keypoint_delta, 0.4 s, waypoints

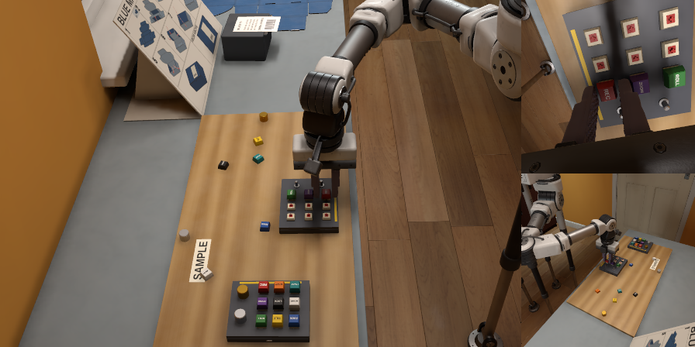R 48 835 859, 0 100 0, -100 0 7, 23. Base. Camera 885, -6 67 74, 100 9 0

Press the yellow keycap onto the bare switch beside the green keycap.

R486481521505500501496501498 B500500500
